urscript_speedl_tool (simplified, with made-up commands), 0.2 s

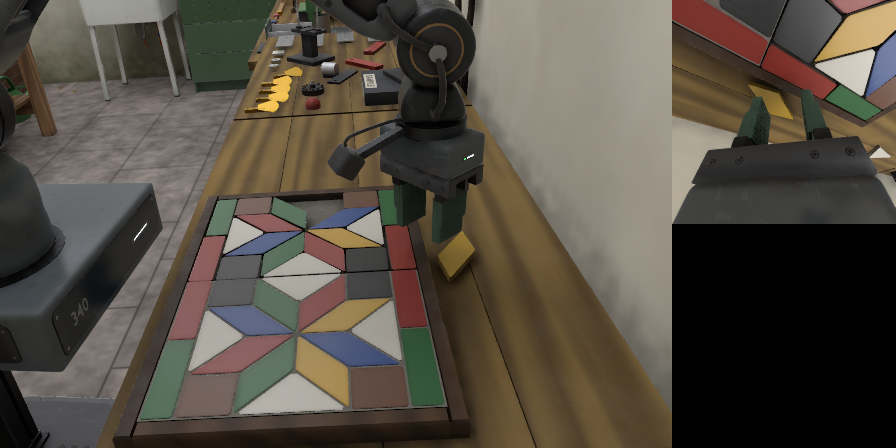R 81 317 551, 0 100 0, -65 0 76, 41. Camera 365, -3 50 87, 100 6 0

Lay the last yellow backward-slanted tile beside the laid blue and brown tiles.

speedl(in_tool([-0.092, -0.060, 0.033, -0.01, 0.02, -0.66]), a=5)
rq_move(145)
